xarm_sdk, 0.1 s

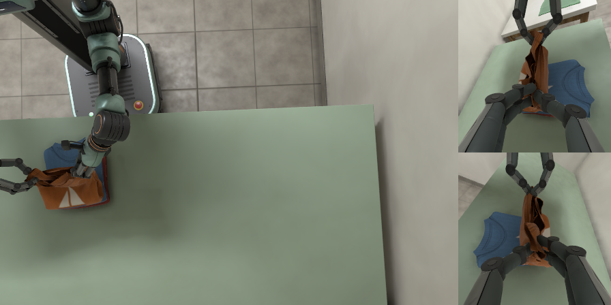R 467 -72 173, 31 68 -66, 91 0 42, 1, tips 0 -8 144, 12 10 146, -12 10 146. L 466 63 174, 30 -69 -66, -91 0 -42, 0, tips 0 6 143, 12 -6 145, -12 -7 145. Base. Camera 567 480 1215, -6 2 -100, 19 98 1
right.set_servo_cartesian([467.4, -72.2, 173.0, 147.8, -38.4, 111.2])
right.set_gripper_position(9)
right.move_thumb(0.0, -8.5, 144.0)
right.move_index(11.5, 9.6, 146.2)
right.move_middle(-11.5, 10.5, 146.0)
left.set_servo_cartesian([465.7, 63.4, 173.5, -147.8, -38.6, -111.4])
left.set_gripper_position(0)
left.move_thumb(0.0, 5.5, 143.0)
left.move_index(11.5, -5.9, 145.1)
left.move_middle(-11.5, -7.2, 145.5)
base.move(0.0, 0.0, 0.0)

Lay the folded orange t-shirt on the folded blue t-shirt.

right.set_servo_cartesian([451.3, -72.0, 159.7, 146.7, -37.8, 111.8])
right.set_gripper_position(0)
right.move_thumb(0.0, -1.3, 140.6)
right.move_index(11.5, 2.2, 143.2)
right.move_middle(-11.5, 3.2, 142.8)
left.set_servo_cartesian([449.2, 63.8, 160.3, -146.6, -38.1, -112.1])
left.move_thumb(0.0, 0.0, 140.6)
left.move_index(11.5, -0.8, 142.8)
left.move_middle(-11.5, -1.4, 143.1)
base.move(0.1, 0.1, 0.0)
